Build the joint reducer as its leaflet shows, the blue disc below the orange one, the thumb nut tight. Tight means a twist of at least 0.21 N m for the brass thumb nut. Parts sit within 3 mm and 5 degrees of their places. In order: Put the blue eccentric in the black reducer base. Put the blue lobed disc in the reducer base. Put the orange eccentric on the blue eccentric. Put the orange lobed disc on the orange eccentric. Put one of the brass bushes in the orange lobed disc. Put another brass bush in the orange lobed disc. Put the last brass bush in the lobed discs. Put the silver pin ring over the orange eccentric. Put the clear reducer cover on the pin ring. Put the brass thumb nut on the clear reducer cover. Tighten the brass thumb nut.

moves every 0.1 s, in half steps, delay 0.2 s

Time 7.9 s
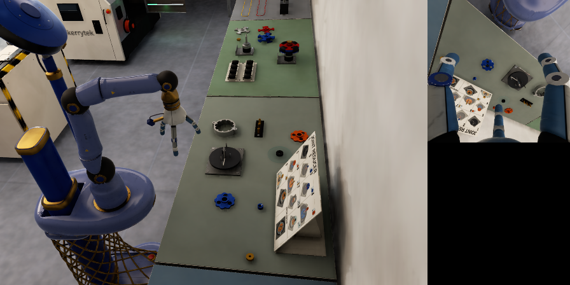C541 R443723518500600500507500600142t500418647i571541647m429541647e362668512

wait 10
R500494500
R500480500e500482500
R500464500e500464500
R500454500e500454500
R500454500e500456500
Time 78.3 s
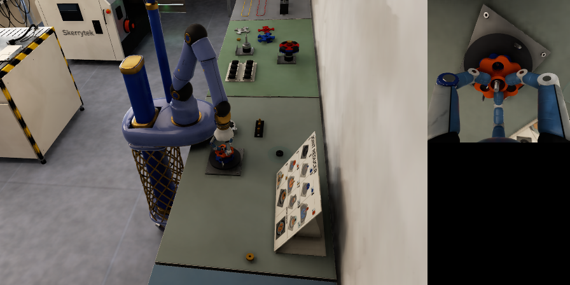C541 R483798579497600501599503483028t500477632i518511632m482510631e464664612

R500518500
R500512500
hold
hold
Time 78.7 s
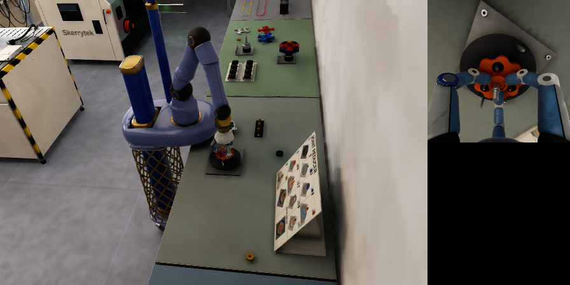C541 R483802579497600501599503483028t500477631i518510631m482510631e467666610

Rt500504498i494497497m506497497
R500498500t500499500i499500500m501500500
R500496500i501500500m499500500
R500490500t500498500i501501500m499501500
R500476500t500498500i502501500m498501500
R501460502t500497500
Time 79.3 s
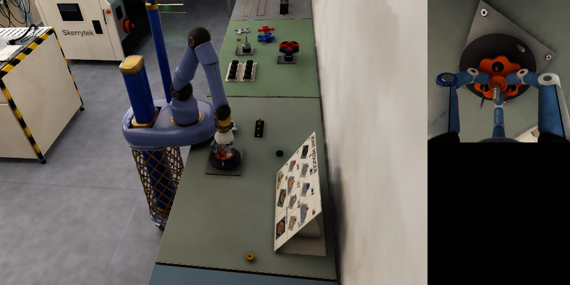C541 R483801579497600501599503483031t500475632i520511632m481511632e466665610

R502442506i504502500m496503500
R509432514i504502500m496502500
R529444543500494500500
R552466571500490500500t500499501
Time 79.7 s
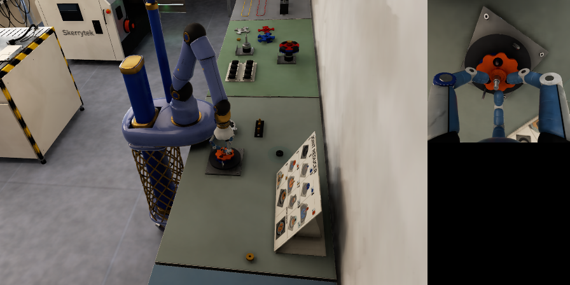C541 R483792579497600500599503484036t500472632i522512632m478513632e458660618

R563488586502484499500
R565500590502480499500
R565504590502476499500
R565506590501476497500
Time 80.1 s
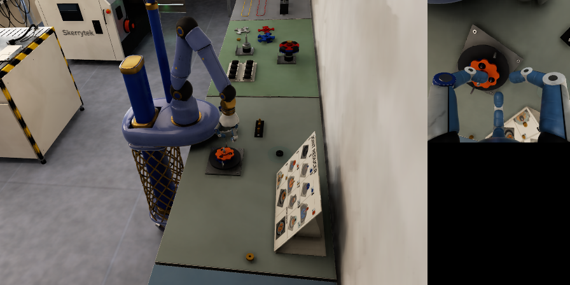C541 R494785594497600500600503492040t500471633i524514632m476514632e455659625

R565508590501476497500m499501501
R565508590501478497500
R565506592503478497500
R565506592503476497500e539514529
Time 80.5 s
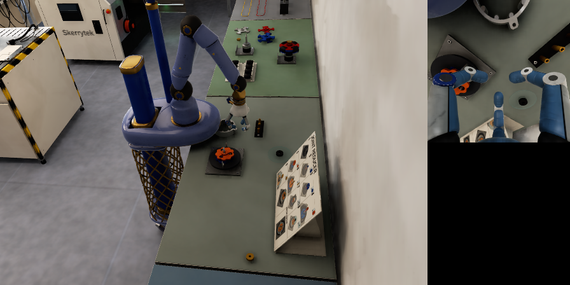C541 R507787612498600499600502509041t500471633i524514632m476514632e461660630

R565508592501476497500e543516532
R565512590501478497500e546520531
R561522585504480499500e553526531
R556534578504484499500e557532531
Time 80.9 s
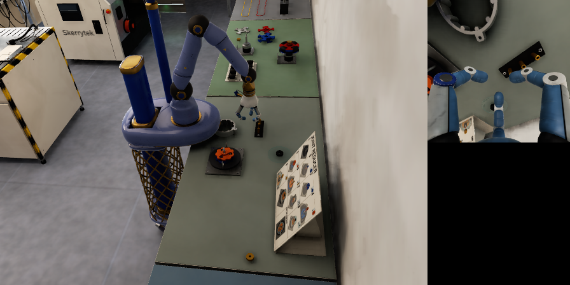C541 R520788631499600499597501525041t500471633i524514632m475514633e470663636

R543548559501490497500e555534526
R528554539
R513544519
R504530507
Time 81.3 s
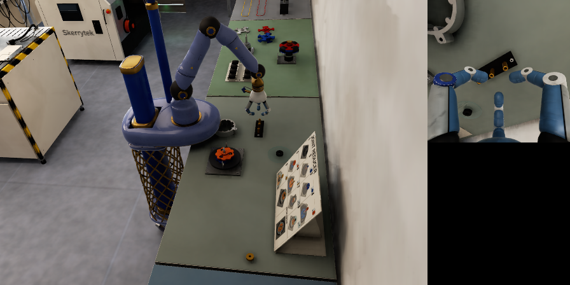C541 R531796646499600500594501534041t500471633i524514632m475515633e481670642

R503516501
hold
hold
hold
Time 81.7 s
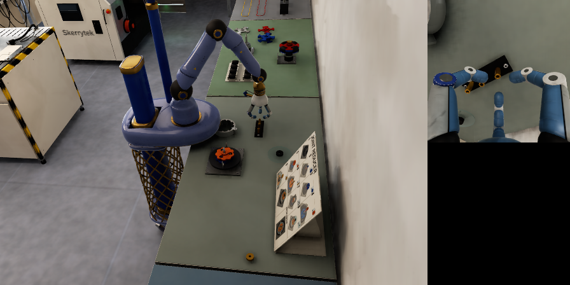C541 R532802647500600500594500534041t500471633i524514632m475515633e485673643

hold
R500504500t500506500i496498501m505497500
R499510498
R499516498
R499518498t500503500i495497500m505497500
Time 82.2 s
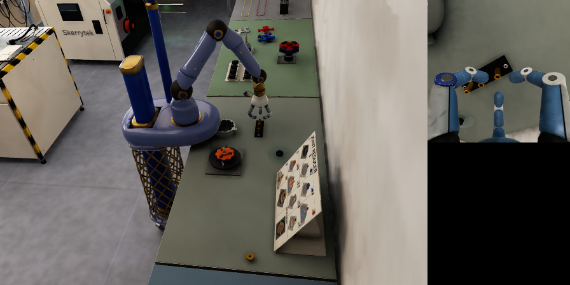C541 R532803647500600500594500534035t500475633i522513633m478513633e485673643

R500520500t500503500i495497500m505497500
R500518500i495497500
R500512500t500503500i495497500m505497500
R498508501t500504500i495497500m505497500
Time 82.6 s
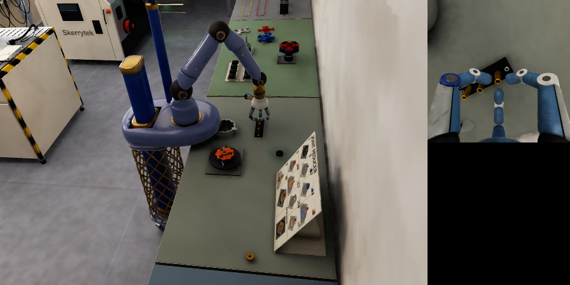C541 R532807647500600500594500534024t500479633i517510633m483510633e488675643

R500504500t500504500i495497500m505497500
R500502500t500504499i495497499m505497499
Rt500504499i495497499m505497499
Rt500504500i495497500m505497500
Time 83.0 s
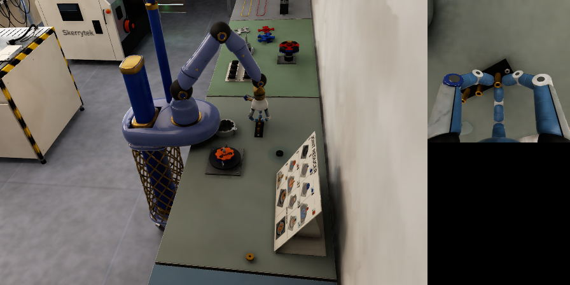C541 R532808647500600500594500534014t500483633i512507633m488507633e489676643

R500496500t500499500i499500500m501500500
R500482500t500501499i497499497m503498497
R500464500t500503497i494497494m505497494
R498442501t500506496i493496494m507496494
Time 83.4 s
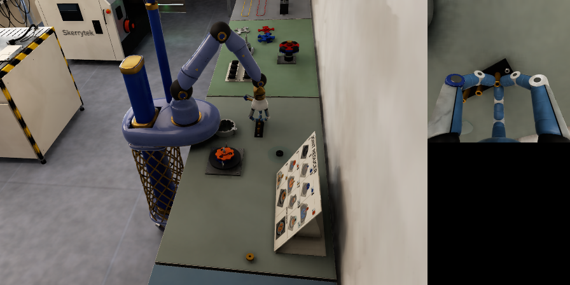C541 R532807647500600500594500534010t500484633i510506633m491506633e488675643

R497424499500498500500t500505497
R492412488501494502500
R484410472501492502500m505497496
R469430447500486500500
